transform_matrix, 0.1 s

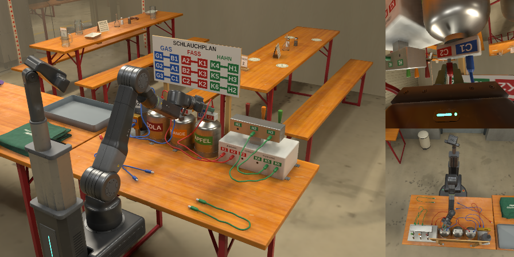R 786 -84 254, 79 -42 -44, 47 88 1, 15. Base. Camera -946 -1061 1099, 76 48 -43, 53 -85 -1
matrix: -0.387 0.475 0.791 0.786 0.214 0.880 -0.424 -0.084 -0.897 0.005 -0.442 0.254; gripper: 0.015
base: 0.000 0.000 0.000

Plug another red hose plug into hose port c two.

matrix: -0.403 0.474 0.783 0.786 0.220 0.880 -0.420 -0.084 -0.889 0.003 -0.459 0.242; gripper: 0.000
